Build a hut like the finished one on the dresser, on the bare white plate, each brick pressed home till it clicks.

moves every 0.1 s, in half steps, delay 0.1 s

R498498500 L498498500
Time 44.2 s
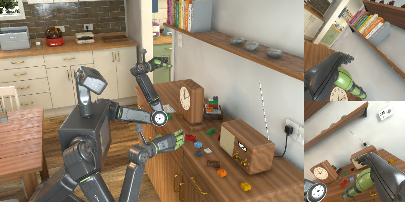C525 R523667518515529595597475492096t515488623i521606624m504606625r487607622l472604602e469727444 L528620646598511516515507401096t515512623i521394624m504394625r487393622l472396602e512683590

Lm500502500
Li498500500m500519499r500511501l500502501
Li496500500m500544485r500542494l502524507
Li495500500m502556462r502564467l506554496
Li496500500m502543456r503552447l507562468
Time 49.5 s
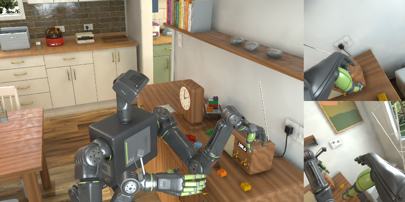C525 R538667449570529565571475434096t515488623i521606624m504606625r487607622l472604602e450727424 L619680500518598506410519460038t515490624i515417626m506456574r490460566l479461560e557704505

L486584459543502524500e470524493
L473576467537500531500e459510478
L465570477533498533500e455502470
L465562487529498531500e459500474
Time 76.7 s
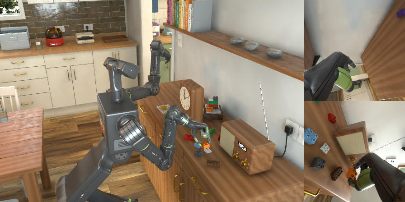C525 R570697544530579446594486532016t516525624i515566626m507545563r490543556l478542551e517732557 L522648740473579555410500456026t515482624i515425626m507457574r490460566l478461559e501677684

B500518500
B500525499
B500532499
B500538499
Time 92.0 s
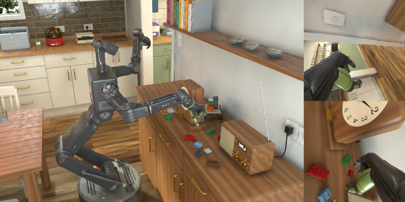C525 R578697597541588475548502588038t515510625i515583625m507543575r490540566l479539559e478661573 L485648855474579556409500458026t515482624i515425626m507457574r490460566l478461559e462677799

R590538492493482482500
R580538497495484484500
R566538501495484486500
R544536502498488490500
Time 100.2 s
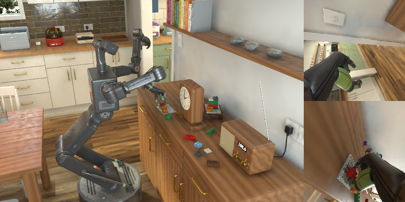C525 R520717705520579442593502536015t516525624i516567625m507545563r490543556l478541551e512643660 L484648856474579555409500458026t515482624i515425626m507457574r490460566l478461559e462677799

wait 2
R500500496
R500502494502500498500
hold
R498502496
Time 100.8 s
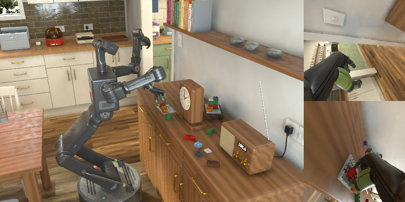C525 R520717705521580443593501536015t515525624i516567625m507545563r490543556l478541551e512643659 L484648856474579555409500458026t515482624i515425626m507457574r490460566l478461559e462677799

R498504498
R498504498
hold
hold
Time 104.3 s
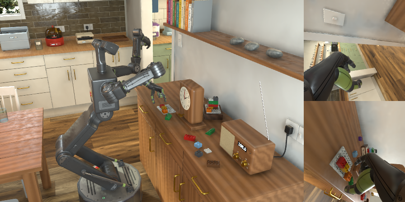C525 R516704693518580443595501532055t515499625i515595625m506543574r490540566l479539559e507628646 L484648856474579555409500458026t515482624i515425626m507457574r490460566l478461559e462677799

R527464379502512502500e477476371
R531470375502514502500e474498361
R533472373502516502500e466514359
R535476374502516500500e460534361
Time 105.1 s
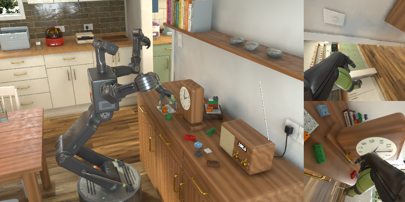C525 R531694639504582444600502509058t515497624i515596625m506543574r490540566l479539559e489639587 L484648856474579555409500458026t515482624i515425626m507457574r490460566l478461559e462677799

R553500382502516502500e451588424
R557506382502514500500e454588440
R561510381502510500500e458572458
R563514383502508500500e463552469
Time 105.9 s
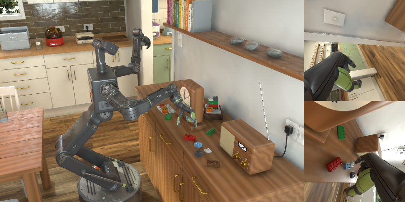C525 R556700588492585448600505493058t515497624i515596625m506543574r490540566l479539559e474664570 L484648855474579556409500458026t515482624i515425626m507457574r490460566l478461559e462677799

R563516387500504498500
R561512387500504496500
R557510386
R551506388500502494500
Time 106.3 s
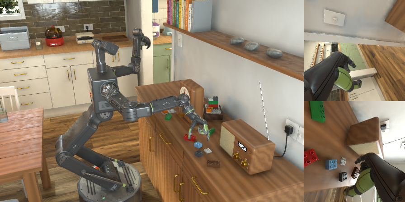C525 R570704562490585449599505490058t515497624i515596625m506543574r490540566l479539559e477663572 L485648855474579556409500458026t515482624i515425626m507457574r490460566l478461559e462677799

R546504396498504492500
R538506412
R529510429498502494500
R520514453498502494500
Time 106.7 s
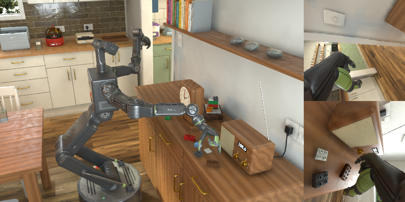C525 R578707540491585448599503487058t515497624i515596625m506543574r490540566l479539559e484662576 L485648855474579556409500458026t515482624i515425626m507457574r490460566l478461559e462677799

R513518473
R508510490500500496500
hold
hold
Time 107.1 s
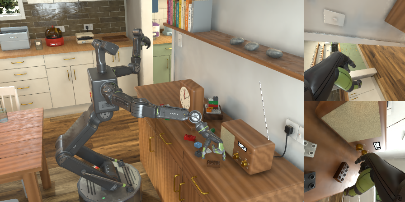C525 R581711534492585448599500486058t515497624i515596625m506543574r490540566l479539559e486663578 L485648855474579556409500458026t515482624i515425626m507457574r490460566l478461559e462677799

hold
hold
hold
R498496504
R496496506
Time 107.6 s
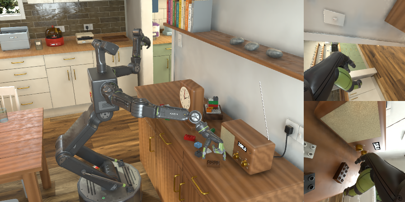C525 R581710534493585448599500486058t515497624i515596625m506543574r490540566l479539559e486663578 L484648855474579556409500458026t515482624i515425626m507457574r490460566l478461559e462677799

hold
hold
hold
R498510506t500505500i500494500
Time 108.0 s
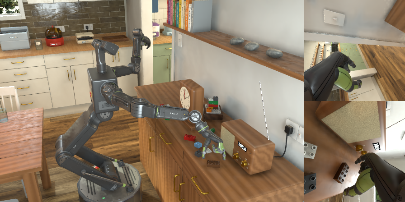C525 R581710534493585448599500486058t515497624i515596625m506543574r490540566l479539559e486663578 L484648855474579556409500458026t515482624i515425626m507457574r490460566l478461559e462677799

R498522510500498500500
R498528508
R496528506t499505500i499494500
R496522504t499505500
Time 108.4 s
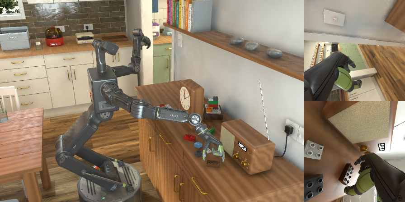C525 R581717536493585448599500487049t515502624i515590625m506543574r490540566l479539559e486664578 L485648855474579556409500458026t515482624i515425626m507457574r490460566l478461559e462677799

R496516500i500494500
R498508500t500504500i500495500
Rt500504500i500495500
R498498502t500504500i500495500
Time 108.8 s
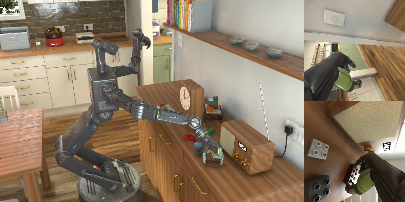C525 R581720536493585448599500487041t515507624i515583625m506543574r490540566l479539559e486665578 L485648855474579556409500458026t515482624i515425626m507457574r490460566l478461559e462677799

R498498502t501502500i501497500
R498500502t501508500i501492500m500500498r500500498l500500499
Rt501513500i501487499m500500497r500500497l501500497
Rt501515500i501486499m500500497
Rt502516499i502485498m500500497r500500497l501501497
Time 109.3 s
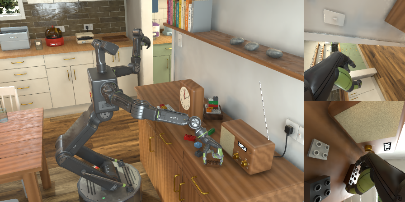C525 R581720536493585448599500487040t514508625i515582625m506543571r490540563l479539557e487665578 L484648855474579556409500458026t515482624i515425626m507457574r490460566l478461559e462677799

Rm500500497r500500497l501501497
Rt502515499m500500497
R496496502500498500500m500500497r500500497l500500498
R492482510500490500500i501485499m500500497l500500498
R487464523500482502500
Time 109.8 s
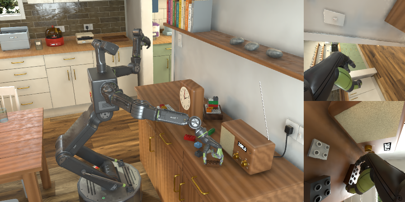C525 R581719536494585448599500489039t515508625i516582625m506543567r490540560l479540554e485665577 L485648855474579556409500458026t515482624i515425626m507457574r490460566l478461559e462677799

R476458549502472504500m500500497r500501498l500501498
R465462575502464506500
R454470598504458506500
R445476612504456506500m500501499r499501499l500501499
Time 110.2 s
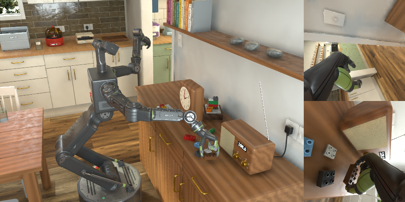C525 R576712549503585448599503512039t515508625i515582625m506543564r490541558l479541552e473667569 L484647855474579556409500458026t515482624i515425626m507457574r490460566l478461559e462677799

R437482617504454506500
R433488617504456506500
R429490617504458504500m500501499r500501499e451532488
R427492615504456504500e456534490
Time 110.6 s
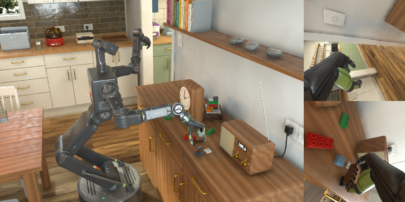C525 R563709574517587453590506544040t515508625i515582626m506544563r490542557l478541551e460673565 L484648855474579556409500458026t515482624i515425626m507457574r490460566l478461559e462677799

R427494615504456504500e464528493
R429496615504458502500e470520495
R431498615502458502500e478516497
R433498617502456502500
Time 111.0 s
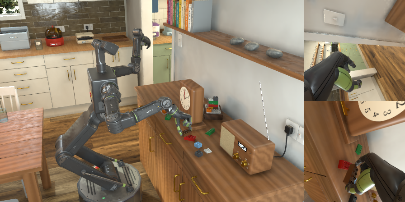C525 R548708599530587462571506570040t515508625i515582626m506545563r490542556l478541551e453678564 L484648855474579556409500458026t515482624i515425626m507457574r490460566l478461559e462677799

R439498619502456502500
R445500620502456502500
R451500624504456500500
R457500624504456500500
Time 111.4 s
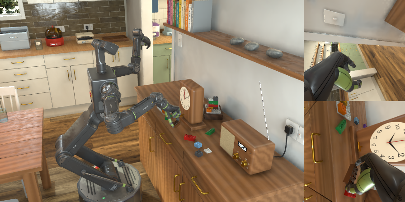C525 R536708626541588474544506589040t515508625i515582626m506545562r490542556l478541551e456675564 L484648855474579556409500458026t515482624i515425626m507457574r490460566l478461559e462677799

R463500626502456502500
R469500627504456500500
R477498627504458500500
R483496629504460498500e598444552
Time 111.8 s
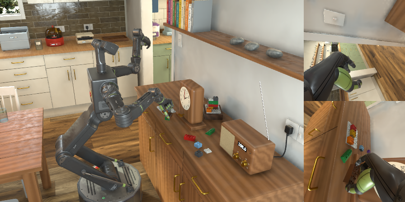C525 R529708654547588490513504599040t515508625i515582626m506545562r490542556l478541551e473666570 L484648855474579556409500458026t515482624i515425626m507457574r490460566l478461559e462677799

R487494629504462498500e599440564
R491494626506464496500e593442576
R497494620506468496500
R500496608506472496500
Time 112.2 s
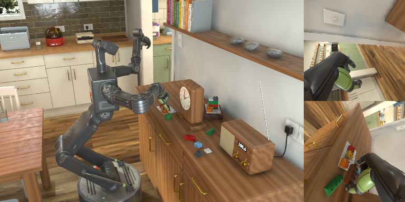C525 R527707683550587506485502599040t515508625i515582626m506545562r490542556l478541551e494653586 L485648856474579556409500458026t515482624i515425626m507457574r490460566l478461559e462677799

R502502592506476496500
R505506574504478496500
R504512548504482496500
R501516526504488498500
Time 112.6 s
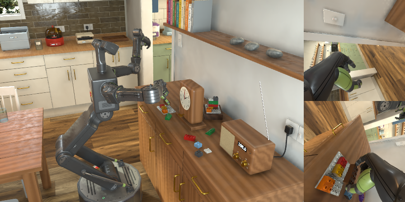C525 R528708702550585517467501594040t515508625i515582626m506545562r490542556l478541551e504652599 L484648856474579555409500458026t515482624i515425626m507457574r490460566l478461559e462677799

R500512510502494498500
hold
hold
hold
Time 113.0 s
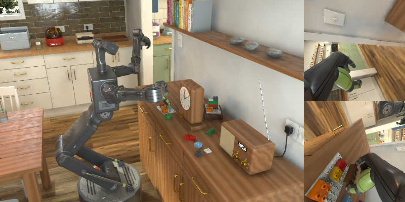C525 R528710705550584520463500593040t515508625i515582626m506545562r490542556l478541551e505653600 L484648856474579555409500458026t515482624i515425626m507457574r490460566l478461559e462677799

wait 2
R500500496
hold
R498498496
hold
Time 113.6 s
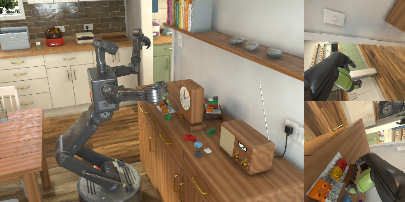C525 R528711704550584520463500593040t515508625i515582626m506545562r490542556l478541551e505653600 L484648856474579555409500458026t515482624i515425626m507457574r490460566l478461559e462677799

hold
R500502496e498492502
R500506496498498502500e500496502
R500514496e504506506
R500520498
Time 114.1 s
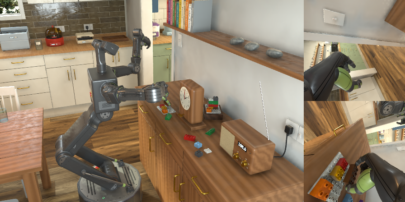C525 R528712704549585519462500593040t515508625i515582626m506545562r490542556l478541551e505653600 L484648856474579555409500458026t515482624i515425626m507457574r490460566l478461559e462677799

R498520498
R498516498
hold
hold
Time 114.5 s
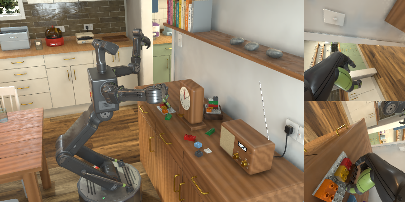C525 R529716703549585519462500593040t515508625i515582626m506545562r490542556l478541551e506654600 L484648856474579555409500458026t515482624i515425626m507457574r490460566l478461559e462677799

R498498500
hold
R498500498
R498502498
R496502500500500498500
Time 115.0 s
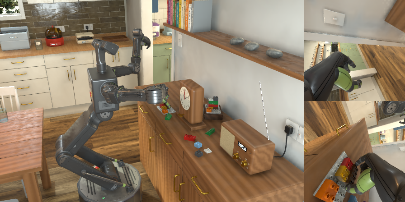C525 R529716703549585519462500593040t515508625i515582626m506545562r490542556l478541551e506654601 L484648856474579555409500458026t515482624i515425626m507457574r490460566l478461559e462677799

R496502500
R498504498
R500504498
R500504498
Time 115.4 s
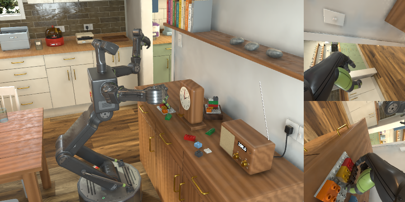C525 R528717704550585520462501593040t515508625i515582625m506545562r490542556l478541551e506655601 L484648856474579555409500458026t515482624i515425626m507457574r490460566l478461559e462677799

hold
hold
R498498500
R498494500
R498496498
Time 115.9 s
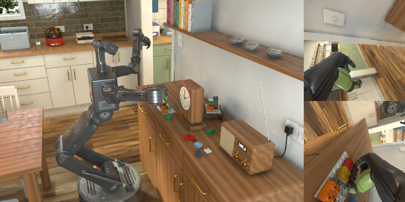C525 R528717704550585519463501593040t515508625i515582625m506545562r490542556l478541551e506655601 L484648856474579555409500458026t515482624i515425626m507457574r490460566l478461559e462677799

R500498496
R500500496
R498502498
R498504500
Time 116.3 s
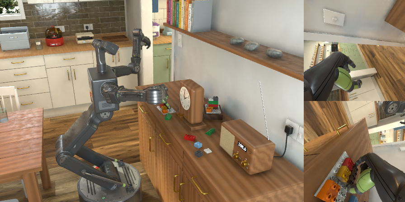C525 R528717703550585519462501593040t515508625i515582626m506545562r490542556l478541551e506655600 L484648856474579555409500458026t515482624i515425626m507457574r490460566l478461559e462677799

R498504500
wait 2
Rt501508500i501493500
R498500498t501500500i500500501
Rt500498500i500502500
R500496498t500496500i500504500
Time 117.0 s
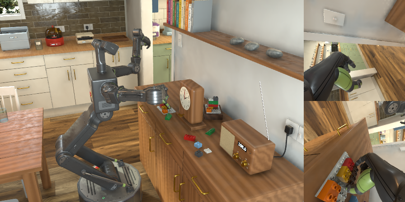C525 R528717703550585519463501593042t515507624i515583626m506545562r490542556l478541551e506655601 L484648856474579555409500458026t515482624i515425626m507457574r490460566l478461559e462677799

R500482500t500493500i500509499m500499503r500499502l500499501
R500470496i500509500m500499506r500497503l501497503
R507472476t500498500i500505500r500498506l500498505
R514480455m500500506r500499504l500499503
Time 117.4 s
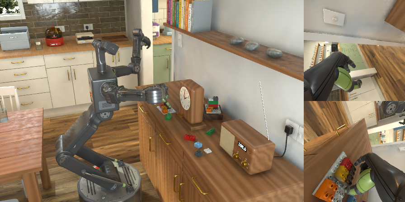C525 R529714703550585519462501593053t515501625i515592626m506544567r490540559l479539553e504654598 L484648856474579555409500458026t515482624i515425626m507457574r490460566l478461559e462677799

R518492449m500500506r500500503l500500502
R516502455r500500502l500501503e479506473
R507510474492506498500r500500502e494492496
R498512492486510495500m500500501r500500502
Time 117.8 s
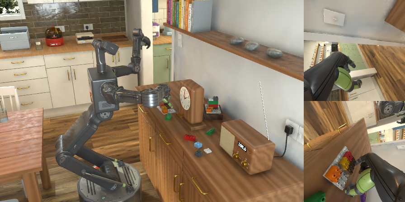C525 R533713693550585519463501593052t515502624i515592626m506544573r490540563l478539557e500655592 L484648855474579556409500458026t515482624i515425626m507457574r490460566l478461559e462677799

R492522494484510493500r500500502l501500501
R492538488482510495500i502499500r500500502
R493548482482510497500m500500501r500500502
R497558478482510499500i505497501l500499501
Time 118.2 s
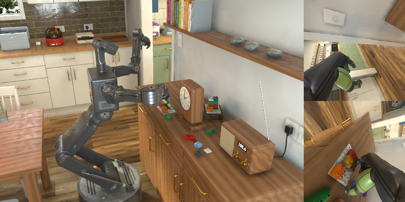C525 R531714692556582509470510595053t515502624i511594624m506544574r490540565l479540559e501653594 L484647856474579556409500458026t515482624i515425626m507457574r490460566l478461559e462677799

R499560480480506503500i506495502
R499554486482500507500i507491503
R506502502500500500500t500499500i508490503
Ri509488503
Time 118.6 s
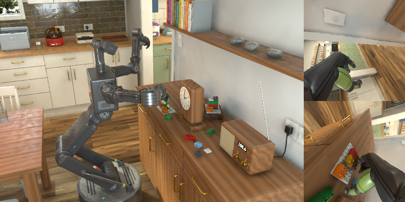C525 R531715690557581510473508596055t515502624i511599624m506544574r490540566l478539559e499655591 L484648855474579556409500458026t515482624i515425626m507457574r490460566l478461559e462677799

Ri507489502
hold
hold
R502500498496488510500i503494501
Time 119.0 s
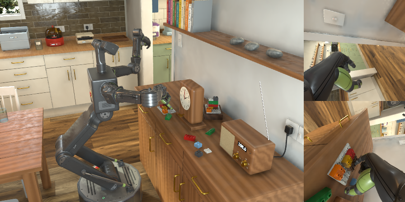C525 R532713692558581510473507596052t514501624i516592626m506544574r490540566l478539559e500655592 L484648856474579555409500458026t515482624i515425626m507457574r490460566l478461559e462677799

R504490502501478518500
R502484504503484514500i502497501
R500484504i499502500
R498490500i497505499
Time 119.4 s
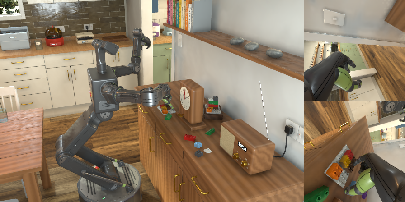C525 R533712692549586517463503593050t515501624i519587627m506544574r490540566l478539559e500654592 L485648856474579555409500458026t515482624i515425626m507457574r490460566l478461559e462677799

Ri496505499
hold
R498498500
hold
